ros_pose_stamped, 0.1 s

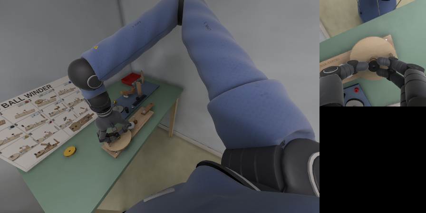R 496 28 66, -1 0 -100, -13 99 1, 19, tips 0 -22 158, 15 19 160, -15 20 160. Base. Camera 129 -40 577, 63 -32 -70, -45 -89 0
pose: {position: {x: 0.4961, y: 0.0283, z: 0.0657}, orientation: {x: 0.063, y: -0.998, z: -0.003, w: 0.006}}
gripper: {position: 0.0186}
thumb: {thumb_x: 0.0000, thumb_y: -0.0216, thumb_z: 0.1579}
index: {index_x: 0.0152, index_y: 0.0190, index_z: 0.1599}
middle: {middle_x: -0.0152, middle_y: 0.0199, middle_z: 0.1599}
base: {forward: 0.0000, left: 0.0000, turn_left: 0.000}

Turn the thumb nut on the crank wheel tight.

pose: {position: {x: 0.4953, y: 0.0286, z: 0.0667}, orientation: {x: -0.150, y: -0.989, z: -0.004, w: 0.006}}
gripper: {position: 0.0039}
thumb: {thumb_x: 0.0000, thumb_y: -0.0149, thumb_z: 0.1548}
index: {index_x: 0.0152, index_y: 0.0141, index_z: 0.1576}
middle: {middle_x: -0.0152, middle_y: 0.0137, middle_z: 0.1570}
